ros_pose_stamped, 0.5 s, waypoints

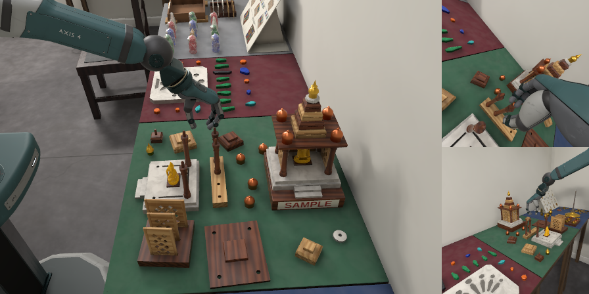R 631 117 192, -11 -3 -99, 97 19 -12, 27, tips 15 26 125, 24 68 126, 6 68 125. Base. Camera 685 -630 766, -1 75 -66, 100 -2 -4
pose: {position: {x: 0.6313, y: 0.1166, z: 0.1919}, orientation: {x: -0.634, y: -0.771, z: 0.049, w: 0.033}}
gripper: {position: 0.0269}
thumb: {thumb_x: 0.0147, thumb_y: 0.0259, thumb_z: 0.1247}
index: {index_x: 0.0236, index_y: 0.0679, index_z: 0.1257}
middle: {middle_x: 0.0059, middle_y: 0.0678, middle_z: 0.1252}
base: {forward: 0.0000, left: 0.0000, turn_left: 0.000}

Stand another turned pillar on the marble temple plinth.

pose: {position: {x: 0.6663, y: 0.1025, z: 0.1782}, orientation: {x: -0.651, y: -0.754, z: 0.067, w: 0.057}}
thumb: {thumb_x: 0.0146, thumb_y: 0.0256, thumb_z: 0.1247}
middle: {middle_x: 0.0059, middle_y: 0.0684, middle_z: 0.1247}
